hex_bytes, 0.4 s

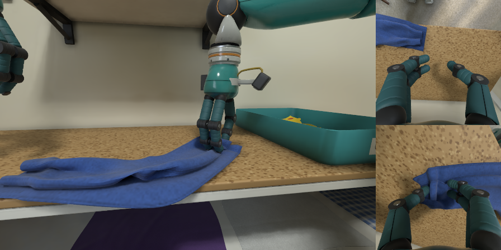R 65 97 330, -1 100 -1, -59 -1 -81, 34, tips 0 -26 146, 12 25 147, -12 25 147. L -285 -13 228, 0 100 -1, -99 0 -15, 34, tips 0 26 145, 12 -25 146, -12 -25 147. Base. Camera 897, 0 19 98, 100 0 0

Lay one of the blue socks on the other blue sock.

8018517FB800800800E148008467E68007E27F18007DA7EE800800800800800800BAB800800800800800800800800800800800800
